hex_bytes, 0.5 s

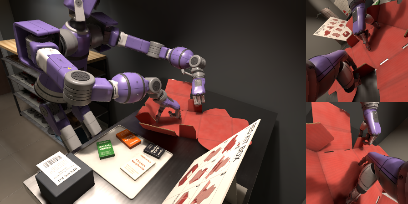R 109 546 784, 1 100 0, 96 -1 26, 74, tips 15 -15 122, 16 104 124, 6 44 74, -10 40 66. L 259 512 863, 26 96 -8, 23 2 97, 0, tips 17 -36 106, 20 -50 107, 6 -45 70, -10 -40 60. Base. Camera 558, 3 50 86, 100 -5 0

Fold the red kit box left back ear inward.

80080080080080080063B800800800800800800800800800800800800A9D817708809768879FFF8057EE7F88008008008007ED7D08007F37E1800800800
